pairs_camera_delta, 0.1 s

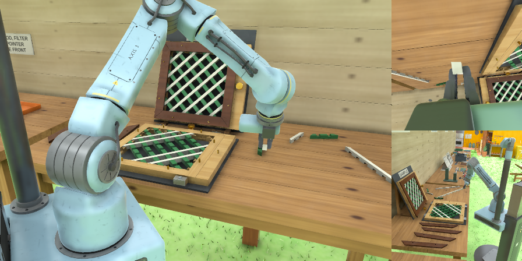R 199 37 882, 7 74 67, -97 -9 21, 11. Base. Camera 524, 0 -93 -37

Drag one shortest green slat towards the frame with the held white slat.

position x=+3 y=-7 z=+0 grip=-11 | base forward=+0 left=+0 turn_left=+0.0
